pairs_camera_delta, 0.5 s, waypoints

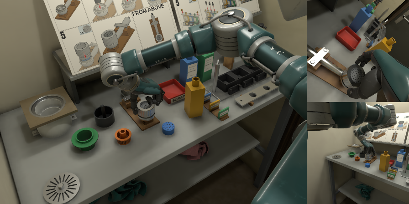R -24 13 908, 3 76 65, 81 -40 43, 66, tips 15 6 125, 24 87 125, 6 87 125, -10 41 66, -21 40 59. Camera 680, -3 -75 -66

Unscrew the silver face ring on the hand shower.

position x=-2 y=+0 z=+0 rotation rx=+1.8 ry=+48.8 rz=+40.9 grip=+1 thumb thumb_x=+0 thumb_y=-1 thumb_z=+0 index index_x=+0 index_y=+0 index_z=+0 middle middle_x=+0 middle_y=+0 middle_z=+0 ring ring_x=+0 ring_y=+0 ring_z=+0 little little_x=+0 little_y=+0 little_z=+0
